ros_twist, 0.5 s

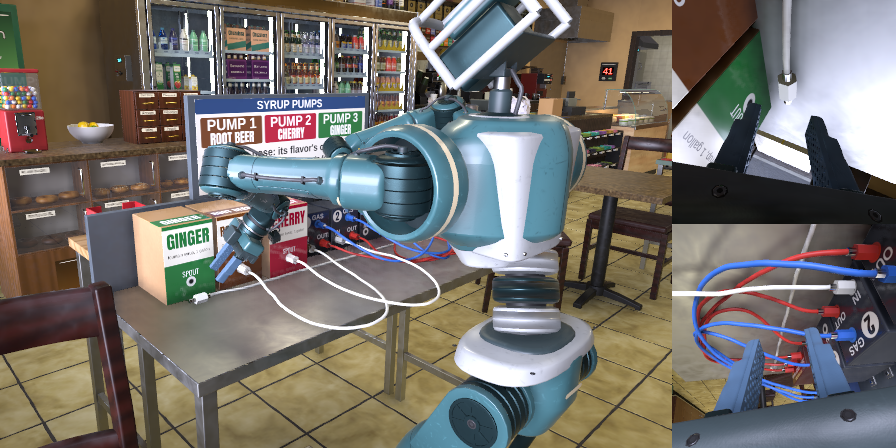R 540 -169 972, 20 -53 -82, 94 33 1, 35. L 575 244 878, 37 49 -79, -93 23 -29, 39. Base. Camera -461 844 1326, 70 -66 -27, -68 -73 2

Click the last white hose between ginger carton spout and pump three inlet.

right_twist: {linear: {x: -0.009, y: -0.005, z: -0.006}, angular: {x: -0.01, y: 0.01, z: -0.08}}
right_gripper: {position: 0.035}
left_twist: {linear: {x: 0.005, y: 0.009, z: -0.018}, angular: {x: -0.01, y: -0.01, z: 0.07}}
left_gripper: {position: 0.039}
cmd_vel: {linear: {x: 0.000, y: 0.000}, angular: {z: 0.000}}
